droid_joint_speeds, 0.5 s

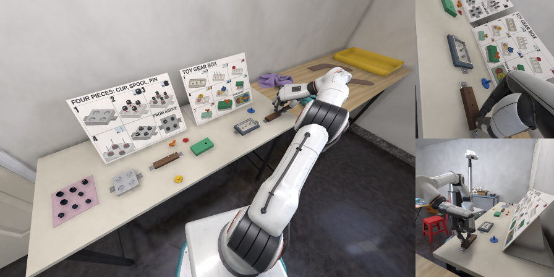R joints 52 52 51 13 102 -155, 616 -451 40, 27 -4 -96, 51 86 10, 0, tips 21 55 177, 23 77 178, 9 62 100, -14 58 89, -30 56 81. Torso joints 358. Base. Head -15 49. Camera 17 134 622, 64 -16 -75, -25 -97 0

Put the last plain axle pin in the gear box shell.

[0.00, -0.02, -0.05, -0.03, 0.07, 0.02, 1.00, 0.000, 0.000, 0.000, 0.000, 0.000, 0.000, 0.000, 0.000, 0.000, 0.000, 0.000, 0.000, 0.000, 0.000, 0.000, 0.000, 0.000, 0.000, 0.000, 0.00, 0.00]
